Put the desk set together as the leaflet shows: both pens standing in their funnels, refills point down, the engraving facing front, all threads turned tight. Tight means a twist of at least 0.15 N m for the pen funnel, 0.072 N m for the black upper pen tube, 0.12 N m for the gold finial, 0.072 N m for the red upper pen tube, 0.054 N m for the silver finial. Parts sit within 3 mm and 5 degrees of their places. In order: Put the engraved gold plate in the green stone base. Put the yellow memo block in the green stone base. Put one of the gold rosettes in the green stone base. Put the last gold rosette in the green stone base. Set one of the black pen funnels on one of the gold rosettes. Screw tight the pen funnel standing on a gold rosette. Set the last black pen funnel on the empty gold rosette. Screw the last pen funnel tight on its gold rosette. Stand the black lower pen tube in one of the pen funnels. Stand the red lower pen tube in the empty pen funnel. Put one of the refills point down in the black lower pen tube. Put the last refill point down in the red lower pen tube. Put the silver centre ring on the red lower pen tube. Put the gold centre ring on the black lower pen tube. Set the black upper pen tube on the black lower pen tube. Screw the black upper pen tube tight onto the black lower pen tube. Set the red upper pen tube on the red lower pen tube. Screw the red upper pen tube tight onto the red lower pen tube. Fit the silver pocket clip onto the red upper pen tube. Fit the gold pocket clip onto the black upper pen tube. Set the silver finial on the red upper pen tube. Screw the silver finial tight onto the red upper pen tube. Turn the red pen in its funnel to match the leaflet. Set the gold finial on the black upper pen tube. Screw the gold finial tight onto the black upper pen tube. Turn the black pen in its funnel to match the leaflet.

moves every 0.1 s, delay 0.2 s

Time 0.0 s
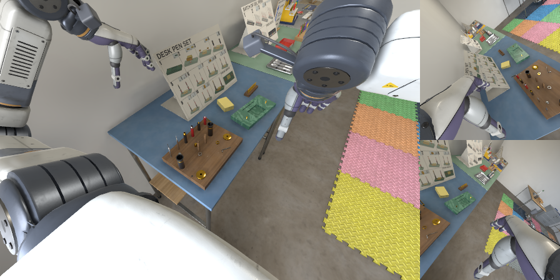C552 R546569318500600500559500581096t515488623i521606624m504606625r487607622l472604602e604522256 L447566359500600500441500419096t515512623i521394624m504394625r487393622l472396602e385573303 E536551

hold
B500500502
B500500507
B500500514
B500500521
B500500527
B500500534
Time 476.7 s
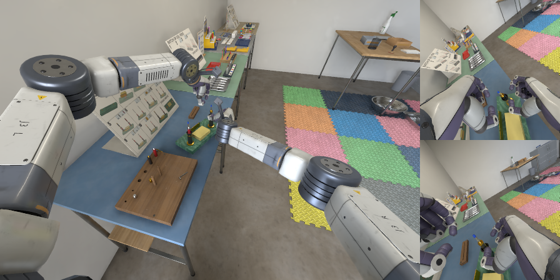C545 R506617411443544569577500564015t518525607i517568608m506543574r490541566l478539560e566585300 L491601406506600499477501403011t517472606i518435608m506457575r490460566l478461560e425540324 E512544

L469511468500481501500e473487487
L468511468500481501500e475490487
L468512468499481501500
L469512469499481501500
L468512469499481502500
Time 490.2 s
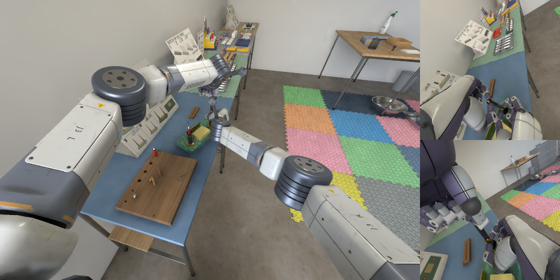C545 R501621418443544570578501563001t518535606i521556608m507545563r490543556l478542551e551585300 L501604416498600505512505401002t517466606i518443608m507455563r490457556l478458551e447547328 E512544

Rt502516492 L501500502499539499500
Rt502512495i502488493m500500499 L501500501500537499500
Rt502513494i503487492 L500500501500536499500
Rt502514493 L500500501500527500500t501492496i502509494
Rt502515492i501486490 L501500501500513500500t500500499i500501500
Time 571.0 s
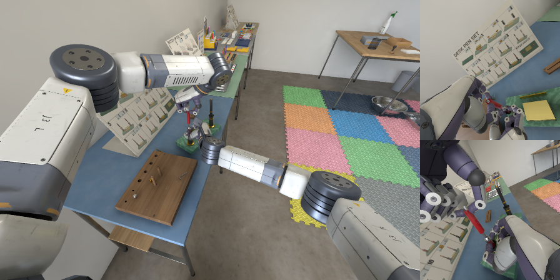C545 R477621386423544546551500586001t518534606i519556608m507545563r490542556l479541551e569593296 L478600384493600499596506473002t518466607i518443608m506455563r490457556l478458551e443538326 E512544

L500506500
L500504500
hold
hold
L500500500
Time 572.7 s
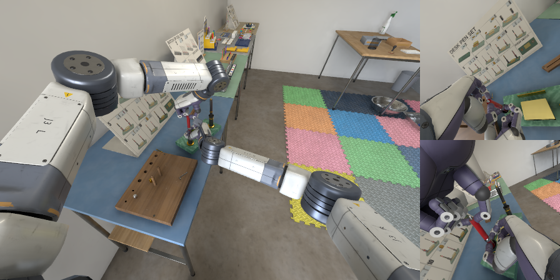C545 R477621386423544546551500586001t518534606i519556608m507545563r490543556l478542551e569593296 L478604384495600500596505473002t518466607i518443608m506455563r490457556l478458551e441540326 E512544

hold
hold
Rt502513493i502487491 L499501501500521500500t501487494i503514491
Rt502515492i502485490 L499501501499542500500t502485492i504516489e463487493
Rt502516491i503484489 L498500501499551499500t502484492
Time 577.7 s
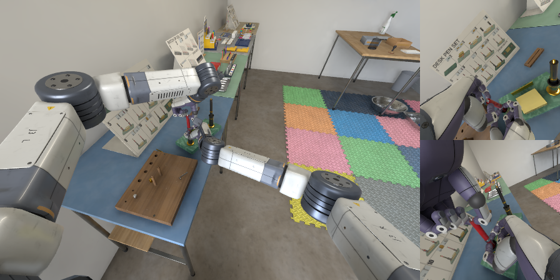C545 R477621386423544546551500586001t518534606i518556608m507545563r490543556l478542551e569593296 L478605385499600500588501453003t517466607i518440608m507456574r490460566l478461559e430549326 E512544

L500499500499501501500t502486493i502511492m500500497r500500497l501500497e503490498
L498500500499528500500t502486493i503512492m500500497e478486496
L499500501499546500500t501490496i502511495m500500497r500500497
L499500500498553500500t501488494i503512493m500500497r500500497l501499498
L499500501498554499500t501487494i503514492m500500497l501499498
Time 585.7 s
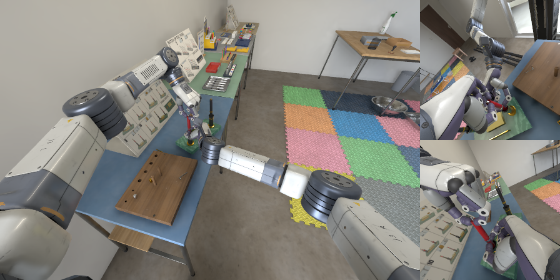C545 R477621386423544546551500586001t517534606i518556608m507545563r490543556l478542551e569593296 L479605385498600499419499558003t518466606i519443608m507454562r490457556l478458551e437559327 E512544

L499500501501484501500t500504500i500495500e473503496
L499501501501467500500t500502500i500496500m500501502r500500501l500501501
L497499501501456500500t500499500i499498500m500502506r500502503l501503503e440504484
L498499500501450500500m500502507r500501506l500501504
L499499500502449500500m500501507r500501504l501502504e449492479
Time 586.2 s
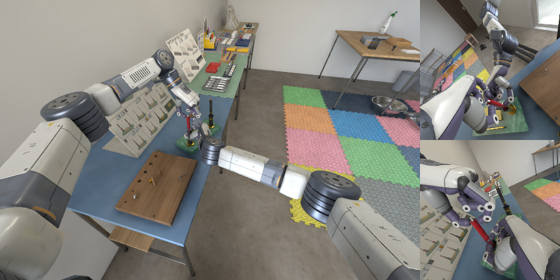C545 R477621386423544546551500586001t517534606i518556608m507545563r490543556l478542551e569593296 L479605386497600499402497520010t518471606i519437608m507456564r490459557l478459552e420560324 E512544

L499500500502451499500m499500506r500500503l501501505
L499499500502454499500r500500502l501501504
L499500500501456499500m500500503r500500502l500500503
L500500500501459499500r500500502
L500500500501458500500r500500502l500500502e497497498
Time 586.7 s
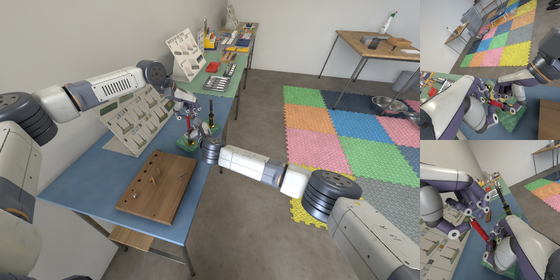C545 R477621386423544546551500586001t517534607i518556608m507545563r490543556l478542551e569593296 L478604386497600499422497437008t518469606i518436608m506457573r490460563l479461558e402554315 E512544

L499500500501456500500r500500502e505508504
L499500500501454500500r500500502
L499500499501450501500
L500500499501447501500
L501500499501446501500e540498519
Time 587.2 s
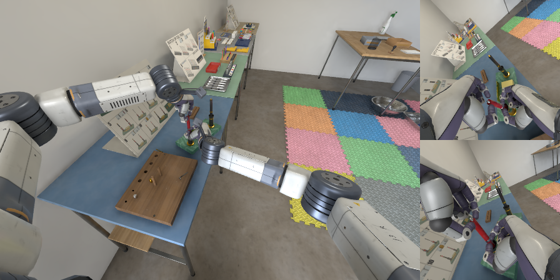C545 R477621386423544546551500586001t517534607i518556608m507545563r490543556l478542551e569593296 L477605385498600499494499400008t518469606i518436608m507457574r490460566l479461560e406555317 E512544

L500500499501446502500t500495500i500505500e545494518
L500501499501446502500
Re500500501 L501501498500447501500i500505500e550498513
L501501498500446501500t500502500i501506500e552487510
L501500498500451501500t500500499i500503498e549478506
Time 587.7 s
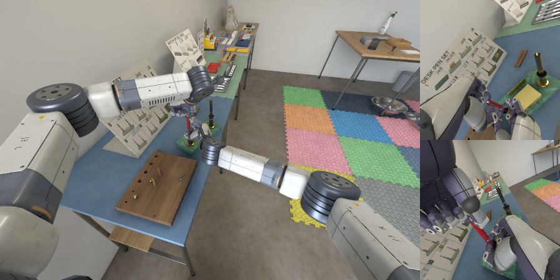C545 R477622386423544546551500586001t517534606i518556608m507545563r490543556l478542551e569593296 L477605385499600500575501433003t517466607i518440608m507457574r490460566l479461560e423555325 E512544

L501499498500470501500t501493496i502508495m500500498r500500498l500500498
L500499500499496501500t502485492i503511492m500500497r500500497l501500497e508487499
L498500501499523500500t502485491i503513492m500500497
L498500501499543500500t501484491i500514492m500500497r500500497l501499497e463484493
L499500500498552500500t503484491m500500497r500500497
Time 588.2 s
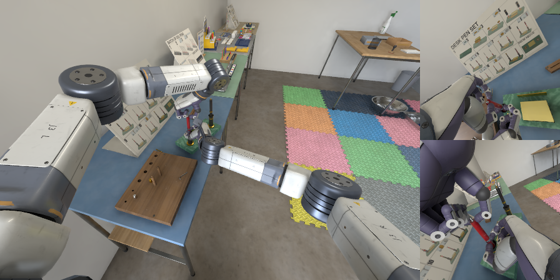C545 R477621386423544546551500586001t517534607i519556608m507545563r490543556l478542551e569593296 L477605385497600500595502468000t517465606i525445607m507457571r490460563l479461557e438545327 E512544

L500500500498554499500i501515491m500500497l501500498
L500501502498554499500m500500497r500500497l500500498
L500501502499554499500m500500497l500500498
L500501501499554499500
L500501501499553499500m500500497r500499498l500499498e465507484
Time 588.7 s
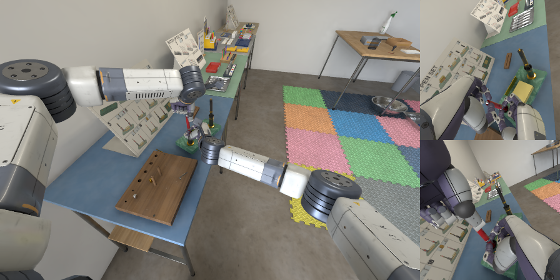C545 R477621386423544546551500586001t517534607i519556608m507545563r490543556l478542551e569593296 L478604385497600499526500404001t519466606i519443608m507457567r490460559l479460554e414543320 E512544

L500501501499548499500
L500501501499544499500
L500501502499542499500m500499498r499499499l500499499
L500501502499540499500
L500501501499540499500
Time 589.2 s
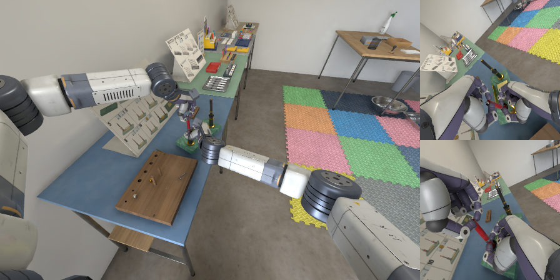C545 R477621386423544546551500586001t517534607i518556608m507545563r490543556l478542551e569593296 L478605385497600499443497418001t520466607i519443608m507456564r490459557l479459552e402547314 E512544

L501501501499542499500m500499500r500499499l500499499e509525507
Re501500500 L501501501499543499500e519530511
L501501501498546499500
L501501501498550499500
L501501500498552499500
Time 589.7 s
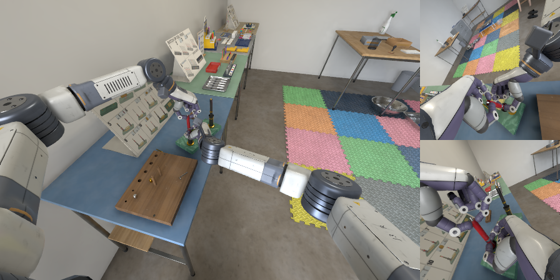C545 R477621386423544546551500586001t517534607i518556608m507545563r490543556l478542551e569593297 L478604386497600500402497483002t521466607i519443608m507455563r490458556l478458551e409559319 E512544

Rt501516492i504483487 L502501500498549499500e561497519
L502501500498543500500
L501501500499527500500t497484491i503515490r500499500
hold
hold
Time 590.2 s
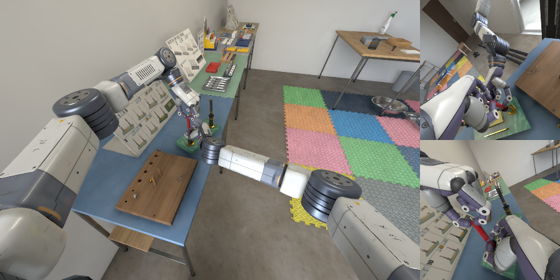C545 R477621386423544546551500586001t517534607i519556608m507545563r490543556l478542551e569593296 L478605385498600500418499557001t523465606i519443608m507455563r490457556l478458551e435558327 E512544

L500501500499501501500
hold
hold
L500501501500499500500t497488493i503512492
Lt499496498i501505498
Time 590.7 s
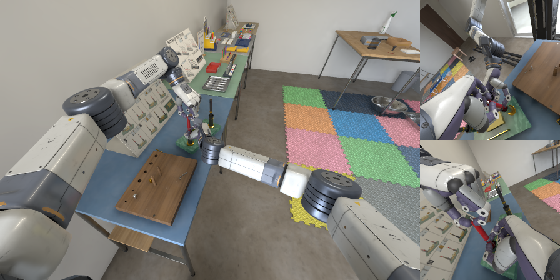C545 R477621386423544546551500586001t517534607i519556608m507545563r490543556l478542551e569593296 L478605385497600499419498559001t522465607i518443609m507455563r490457556l478458551e437558328 E512544

L501501500500499500500t500501500i500499500
L501501501500496500500t500504500i499497500
L500501501500481500500t500506502i499494500e469502494
L499501501500464500500t497506500i499492499m500501505r500502503l501502502
L497500500501454500500t496503499i499495499m500501506r500501503l500501503e439502483
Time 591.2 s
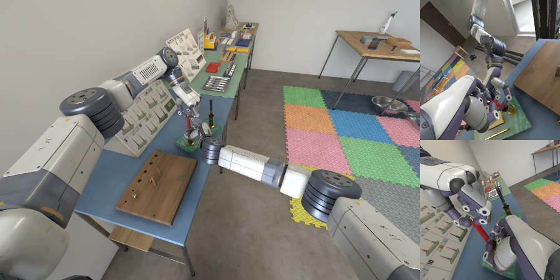C545 R477621386423544546551500586001t517534607i519556608m507545563r490543556l478542551e569593296 L479605386497600500412497548006t522468607i518440609m507455563r490457556l478458551e431559326 E512544

L498499500501449500500t496500499i500498500m500500506r500502506l501502506
L499500500501450499500i500501500m500500506l500501503e453492480
L500500500502453499500m500501505
L500499500502456499500t499499500r500500502l500501503
L499499499502458499500r500500502
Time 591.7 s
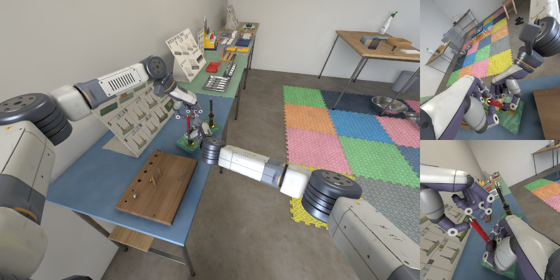C545 R477621386423544546551500586001t517534607i519556608m507545563r490543556l478542551e569593296 L478605386496600499407496463010t518471607i518436608m507456572r490459562l478460556e405556317 E512544

L499500499501458500500m500500501
L500501500501457500500r500500502l500500502e500497500
L500500500501455500500
L499500500501453500500
L499500500501450500500r500501501
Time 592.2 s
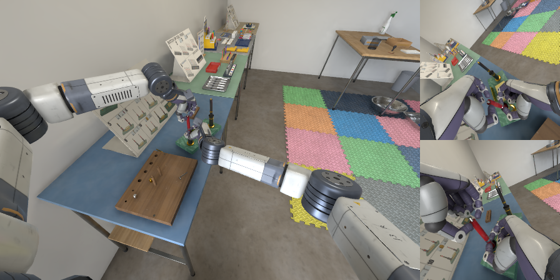C545 R477621386423544546551500586001t517534607i519556608m507545563r490543556l478542551e569593296 L477605385498600499461498408008t517470607i518436608m507457574r490459565l478461560e402552315 E512544

L500500500501447501500
L501500499501446501500
L501500499501446501500t500495500i500505500
L500501498500446501500e548501516
L500502497500446501500i500505500e551498514
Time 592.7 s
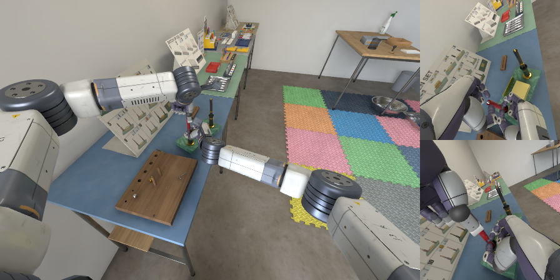C545 R477621386423544546551500586001t517534607i519556608m507545563r490543556l478542551e569593296 L477604385499600500544500410008t517470607i518436608m507457574r490460566l478461560e414551321 E512544

L501501498500446502500t501503500i501505500e554488510
L501500498500452502500t500503499i500501499e550483506
L501499499500473501500t501495496i501506496m500500499r500499498l501500498e530485502
L500500499499498500500t501487494i502510493m500500497r500500497e506487499
L499500500498526500500t502484492i503514492l501499497e481485496
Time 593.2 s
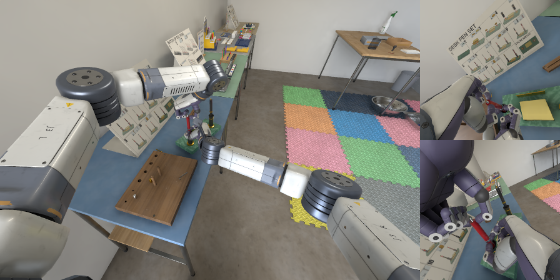C545 R477621386423544546551500586001t517534607i519556608m507545563r490543556l478542551e568593296 L477605385497600500598503482003t517468606i518443607m507457574r490460566l478461560e441546327 E512544

L499500501498545500500m500500497r500500497l501500497
L499500501499552499500t501485492i503515491m500500497r500500497
L499501501499553499500m500500497r500500497l500500498
L500501501499554499500i503516490m500500497r500500497l500500498
L500501501498554499500m500500497l500500498
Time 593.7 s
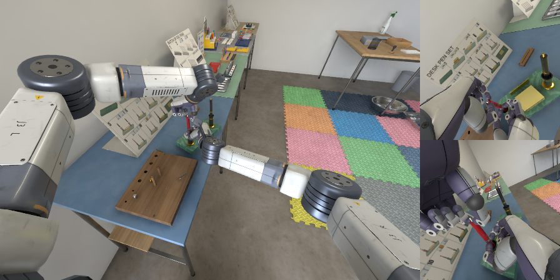C545 R477621386423544546551500586001t517534607i519556608m507545563r490543556l478542551e569593296 L477605385498600499560501420001t519466606i519443608m507457569r491460561l479461555e423541323 E512544

L500501501498554499500m500500497r500499497l500499498e459506483
L500501502499552499500
L501501502500548499500m500499497l500499498e474508487
L501501501499544499500r499499498
L500501501499541499500
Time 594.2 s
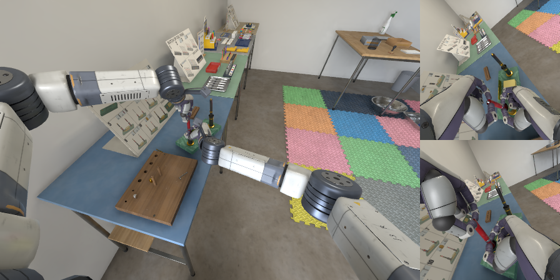C545 R477621386423544546551500586001t517534607i519556608m507545563r490543556l478542551e569593296 L478605385497600499469498405001t519466606i520443608m507456565r491459558l479460553e404544315 E512544

L500501501499539499500
L500501501499538499500m500499499r500498499l500499499
L501501501499540499500e509528508
L501501501499543499500
L501501500498546500500
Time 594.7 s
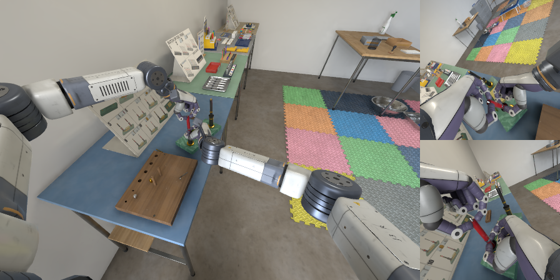C545 R477621386423544546551500586001t517534607i519556608m507545563r490543556l478542551e569593296 L478605386497600500413497451002t519466607i520443608m507455563r490457556l478459551e403554316 E512544

L501501500499550500500
L502501500499552500500
L501501500499549500500
L501501499499543501500
L500501499499527501500
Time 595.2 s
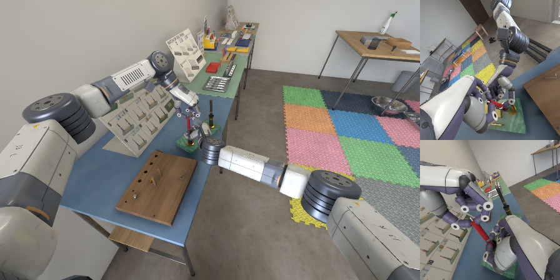C545 R477622386423544546551500586001t517534607i519556608m507545563r490543556l478542551e569593296 L479605385499600500407499537002t519466607i520443608m507455562r490457556l478458551e425560325 E512544

hold
hold
hold
Rt502519489i505481485 Lt500488494i501512493
Rt503525483i506476479 Lt500496498i500504498
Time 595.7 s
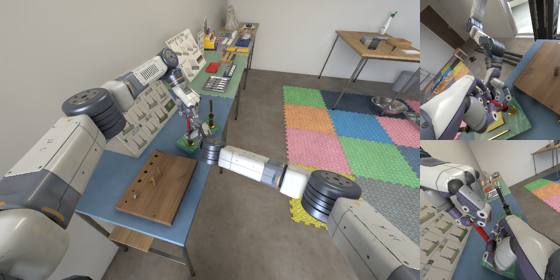C545 R477622386423544546551500586001t517534607i519556608m507545563r490543556l478542551e569593296 L479605385498600499419499558002t519466606i520443608m507455562r490457556l478458551e436559327 E512544

Rt503526482i506475478 L500501501500499501500t500501500i499499500
Rt504527481i507474477 Lt500504501i497496500
Lt500505500i499495500
L500500501500496500500
L500500502501481500500t500501500i500496500m500501502r500501501l500501501e469499496
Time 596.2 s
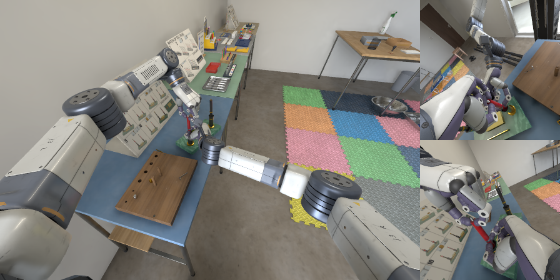C545 R477621386423544546551500586001t517535607i519556608m507545563r490543556l478542551e569593296 L479605385498600499418498558007t518469607i519440608m507455562r490457556l478458551e436559327 E512544

L499500501501465500500i499498500m500501506r500501502
L497500500501456500500r500502506l501502505
L498499501501450500500t499499500m500500506r500501504l501501504
L499499500501450500500i499500500m499500506r500503505e453491480
L500499500502453499500r500502503l500499503
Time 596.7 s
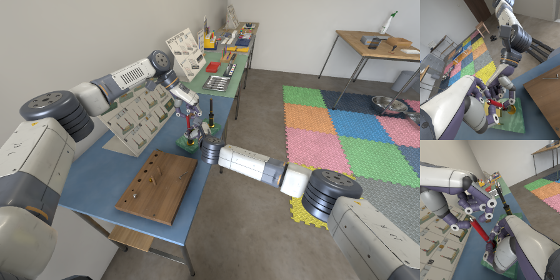C545 R477621386423544546551500586001t517535607i519556608m507545563r490543556l478542551e569592296 L478605386496600499400496498009t518470607i518437608m507456568r490459560l479460555e414558321 E512544

L499499500502456499500m500501504r500501503l500500503
L499499500502458500500m500500502r500500502
L499499500501459500500
L500500499501459500500r500500502l500500501
L500500499501457500500r500499501
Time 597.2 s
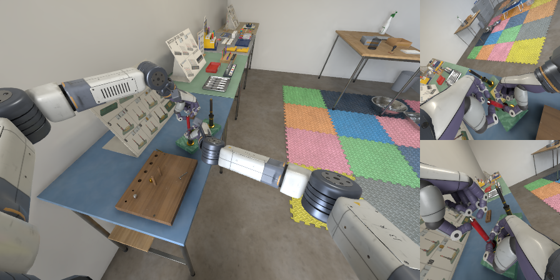C545 R477621386423544546551500586001t517535607i519556608m507545563r490543556l478542551e569593296 L478605386497600499433497426008t517470607i518436608m506456574r490461564l478460558e401551315 E512544

L500500500501455500500r500499501
L499500500501452500500r500499501l501501501
L499501499501448501500
L500500499501447501500
L501500499501447501500e545497518
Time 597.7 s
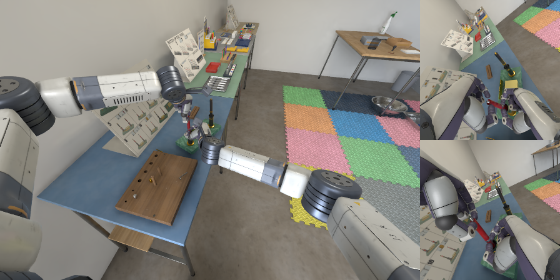C545 R477621386423544546551500586001t517535607i519556608m507545563r490543556l478542551e569593296 L477605385499600499513499401008t517470607i518436608m506456574r490460566l479461560e409548319 E512544

L500501499501447502500
L500500499500447502500
L501502498500447501500e551497510
L502502497500446501500e555486506
L502500498500447501500e556485502
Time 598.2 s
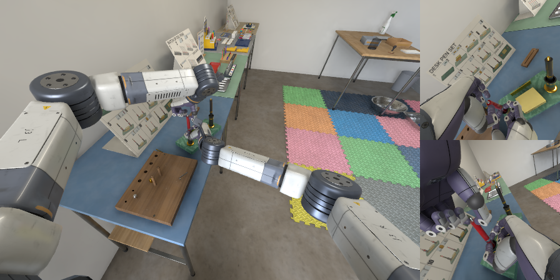C545 R477621386423544546551500586001t517535607i519556608m507545563r490543556l478542551e569593296 L477605385498600500589501455008t517470607i518436608m506456574r490460566l479461560e433548327 E512544

L502498498500454500500e549493501
L501498499500474500500
L500500500500492500500
hold
hold
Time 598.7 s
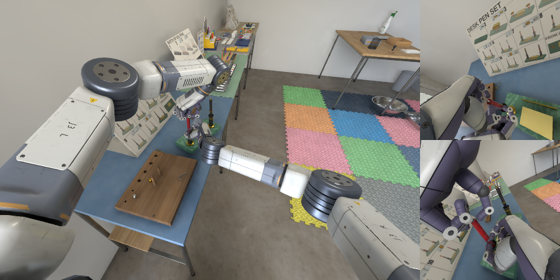C545 R477621386423544546551500586001t517535607i519556608m507545563r490543556l478542551e569593296 L478605384498600500599502517008t517470607i518436608m506456574r490460566l479461560e452544327 E512544

hold
L500500501499500500500t500495500i501505500
L499501501498500499500
Li501505500
Lt500502500i500505500
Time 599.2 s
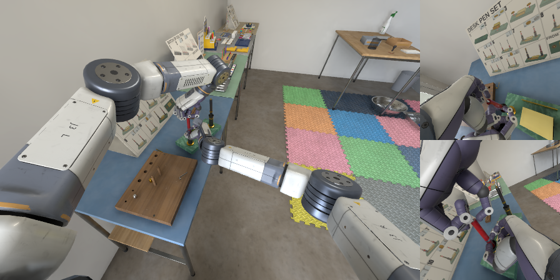C545 R477621386423544546551500586001t517535607i519556608m507545563r490543556l478542551e569593296 L478605385498600499599502517005t517468607i518438608m506456574r490460566l479461560e452544327 E512544

Lt500499498i500504498
Lt501489493i502512492m500500497r500500497l500500498
Lt503479487i504518487l500500497
Lt503477485i505520485m500500497l501500497
Lt503480488i505519487m500500497r500500497l501499497
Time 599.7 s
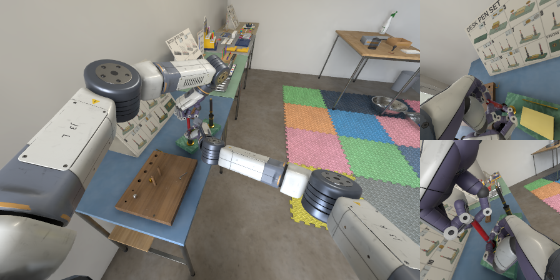C545 R477621386423544546551500586001t517535607i519556608m507545563r490543556l478542551e569593296 L478605385499600498599502517002t517466606i518443608m506456572r490460564l479461558e452545327 E512544

Lt502483490i503516490m500500497
L500500501500503500500t502487493i503512493m500500497r500500497l500500498
L500500501500520499500m500500497r500500497l500500498
L499500501500538499500m500500497l500500498e467480497
L499500501500547499500t502487493i498513492m500500497r499500497l500499498
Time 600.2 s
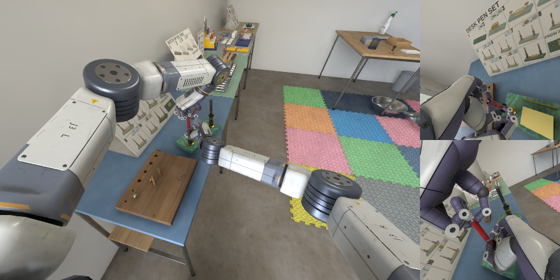C545 R477621386423544546551500586001t517535607i519556608m507545563r490543556l478542551e569593296 L478605385499600498600502505000t517465606i523443608m506456568r491460560l479461554e449543327 E512544

L499500502499548499500t503484491i498515490m500500497r499499498l500499498
L500500502499549499500t504481489i499518488
L500500501499548498500t504479487i502521485m500499498r500499499l500499499e457489489
L499500501499548498500t505476484i505523482r500499499l500499499
L499501501500547499500t505474481i506524479
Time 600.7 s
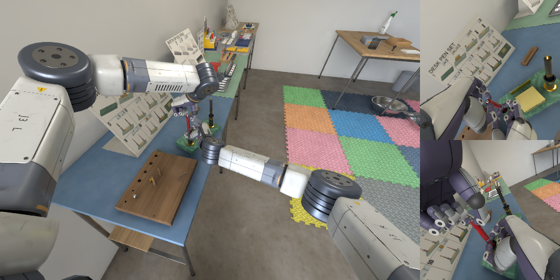C545 R477621386423544546551500586001t517535607i519556608m507545563r490543556l478542551e569593296 L477605385498600498573500431001t517465606i519442609m506456564r490459558l479459552e432536324 E512544

L500501501500540499500r500499499
L500501501500534499500t504474481r500499499e472503489
L500501501499530498500t502476483i506523481
L500500501499530499500t501475483r500499499
L500500501500530499500t500479486i505521484m500500499r500499499l500499499
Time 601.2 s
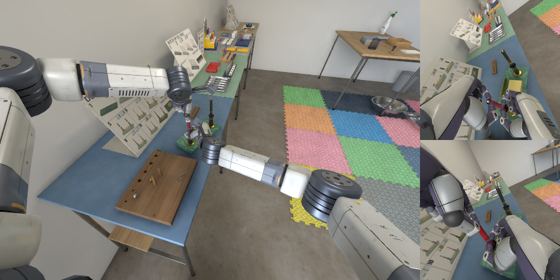C545 R477621386423544546551500586001t517535607i519556608m507545563r490543556l478542551e569593297 L478605385499600498500498400001t520465606i518443609m506455563r490458556l478458551e410536317 E512544

L500501501500530499500t500483490i504517488e486506494
L500501501499530499500t499487493i503514491r499499499
L501500501499530499500t499485491i503515489
L500500501500530499500t499488493i503513491
L500500500500530499500
